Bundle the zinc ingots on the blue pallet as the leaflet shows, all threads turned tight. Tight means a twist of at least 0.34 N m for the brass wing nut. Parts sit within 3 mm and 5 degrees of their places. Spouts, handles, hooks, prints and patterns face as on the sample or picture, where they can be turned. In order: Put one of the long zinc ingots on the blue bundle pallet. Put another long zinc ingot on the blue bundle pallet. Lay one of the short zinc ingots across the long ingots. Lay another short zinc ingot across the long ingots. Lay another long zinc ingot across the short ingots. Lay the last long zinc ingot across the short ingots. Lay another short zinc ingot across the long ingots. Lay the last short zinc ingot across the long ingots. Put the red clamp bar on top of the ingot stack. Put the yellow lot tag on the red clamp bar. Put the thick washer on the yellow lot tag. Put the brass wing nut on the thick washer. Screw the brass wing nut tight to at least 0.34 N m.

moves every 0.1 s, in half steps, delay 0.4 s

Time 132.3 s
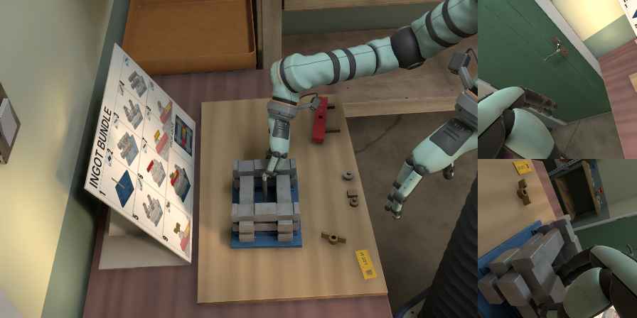C548 R504721438462593497499496400026t512520605i517558606m503559606e585686490 L552644356500600500584500553081t513510603i518411604m503410605e626582318

Rt500494500i500506500m500505500
Rt500495500
Ri501503500m500503500
Rt500499500
hold
hold
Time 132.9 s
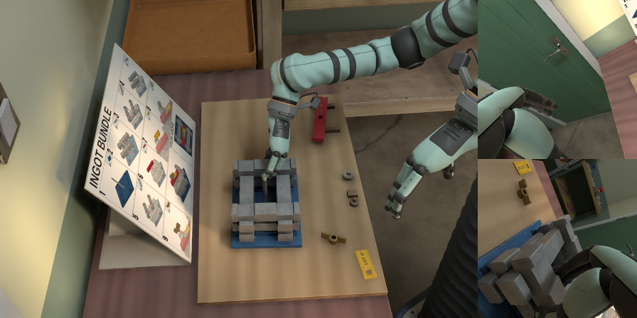C548 R504721438462593497499496400038t512514605i517565606m503565606e585686490 L552644356500600500584500553081t513510603i518411604m503410605e626582318

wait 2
R504494498
R502480499
R503464501
R508448507501506497500e494488514
R512442514501512497500
R516460523500522496500
R522482531499532494500
R526496534496534493500
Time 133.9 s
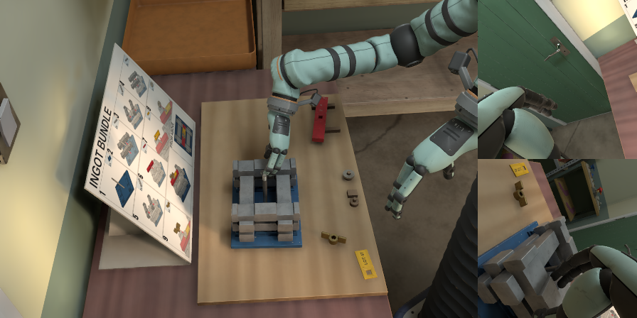C548 R505714438463593498497497400039t512513605i518565606m503565606e584684492 L552644356500600500584500553081t513510603i518411604m503410605e626582318

R526504534496534493500
R526508534498536492500
R526508534498536492500e539516503
R526510534496534493500
R524510535497534495500
